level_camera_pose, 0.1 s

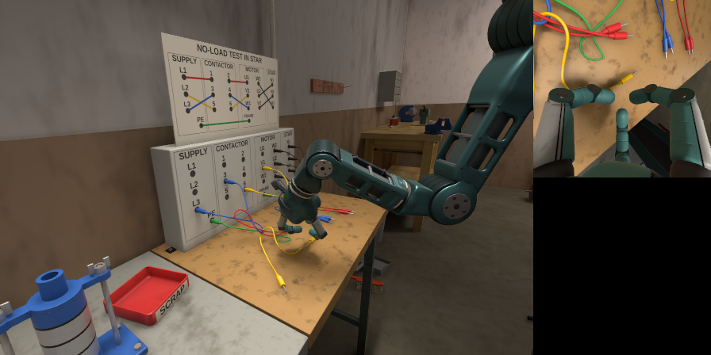R 98 320 607, 24 85 48, 96 -26 -2, 24, tips 0 -20 137, 18 10 137, -18 10 137. Base. Camera 381, -1 27 96, 100 4 0
R524580402524585548596474498024t500500500i500500500m500500500 B500500500

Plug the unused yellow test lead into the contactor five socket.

R525582403525585547596474495025
